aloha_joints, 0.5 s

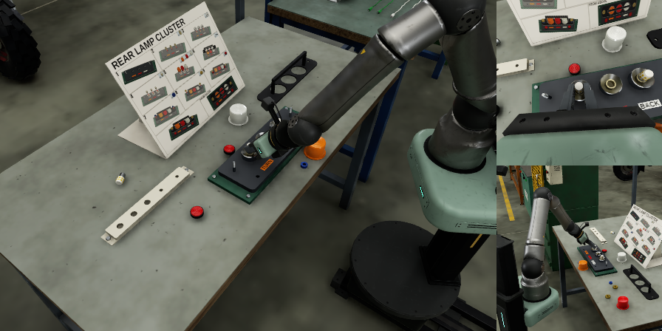R joints -30 32 -13 113 -73 32 123, 606 60 69, 55 -45 -71, -63 -78 0, 16. Torso joints 461. Base. Camera 566 834 810, 5 -69 -73, -100 -7 1
[-0.531, 0.560, -0.230, 1.966, -1.276, 0.566, 2.144, 0.15, 0.461, 0.000, 0.000, 0.000]

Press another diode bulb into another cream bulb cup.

[-0.539, 0.585, -0.241, 1.967, -1.301, 0.552, 2.182, 0.08, 0.461, 0.000, 0.000, 0.000]
